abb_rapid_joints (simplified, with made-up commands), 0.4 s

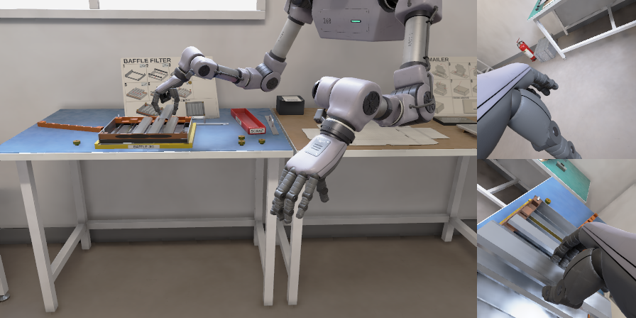R joints 7 24 101 4 -75 34, 507 -448 881, 1 -1 -100, 87 -50 1, 35, tips 15 21 124, 23 71 125, 5 72 125, -12 42 56, -28 40 51. L joints 22 22 84 23 -70 -2, 594 424 885, 0 0 -100, -100 0 0, 96, tips 15 12 123, 26 -105 124, 5 -106 125, -16 -106 122, -40 -102 103. Torso joints 480. Base. Camera 1065 931 1225, -51 -79 -34, -84 54 1
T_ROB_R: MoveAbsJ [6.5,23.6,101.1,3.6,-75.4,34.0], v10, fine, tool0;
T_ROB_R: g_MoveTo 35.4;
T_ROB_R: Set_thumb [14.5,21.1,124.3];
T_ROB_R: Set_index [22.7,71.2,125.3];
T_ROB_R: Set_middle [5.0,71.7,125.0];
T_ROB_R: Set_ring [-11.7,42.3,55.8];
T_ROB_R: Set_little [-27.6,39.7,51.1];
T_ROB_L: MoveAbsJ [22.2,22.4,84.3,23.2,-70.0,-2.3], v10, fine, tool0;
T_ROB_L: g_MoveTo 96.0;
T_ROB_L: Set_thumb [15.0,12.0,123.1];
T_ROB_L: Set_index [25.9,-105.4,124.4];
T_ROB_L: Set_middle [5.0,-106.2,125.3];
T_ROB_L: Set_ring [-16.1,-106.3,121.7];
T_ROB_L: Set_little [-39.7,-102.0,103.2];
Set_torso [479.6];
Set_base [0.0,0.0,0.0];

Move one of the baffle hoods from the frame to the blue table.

T_ROB_R: MoveAbsJ [-8.7,21.0,117.7,-1.3,-78.2,38.7], v300, fine, tool0;
T_ROB_R: g_MoveTo 20.5;
T_ROB_R: Set_thumb [15.8,34.3,121.6];
T_ROB_R: Set_index [21.7,64.0,123.7];
T_ROB_R: Set_middle [5.0,66.3,124.0];
T_ROB_R: Set_ring [-11.6,42.4,55.7];
T_ROB_R: Set_little [-27.4,39.8,51.1];
T_ROB_L: MoveAbsJ [22.2,22.4,84.3,23.1,-69.9,-2.3], v10, fine, tool0;
Set_base [-0.1,0.0,0.0];
